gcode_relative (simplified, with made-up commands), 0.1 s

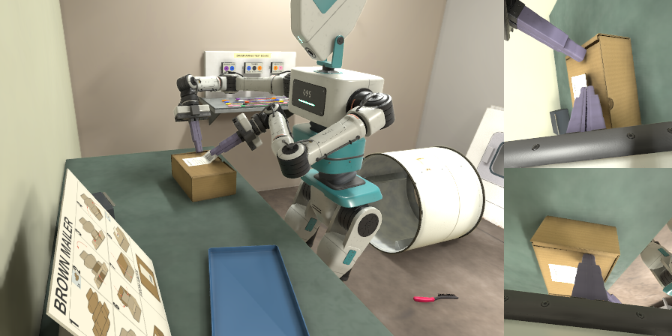R 481 -188 99, -1 51 -86, -100 -4 -1, 0. L 449 -108 108, 80 -24 -55, -57 -2 -82, 0. Base. Camera 883 1075 554, -41 -83 -37, -90 43 4

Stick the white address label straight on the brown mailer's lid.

T1 G91 G1 X0.2 Y0.0 Z5.9 A0.2 B0.0 C0.0 S0.4
T2 G91 G1 X0.0 Y0.0 Z0.0 A0.0 B0.0 C0.0 S0.0
